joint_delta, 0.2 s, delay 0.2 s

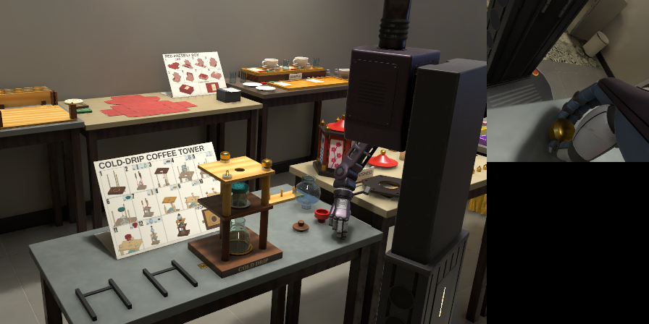R joints 43 53 -111 80 128 -34 -125, 243 -232 15, -1 0 -100, -42 91 0, 24, tips 13 18 104, 20 54 106, 5 55 105, -8 34 56, -18 32 50. Torso joints 793. Base. Camera -463 1128 777, 61 -72 -33, -76 -65 3

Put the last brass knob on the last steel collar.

R500500500500500500500483t501513498i499493498m500495498r500500496l501500497 B500500500
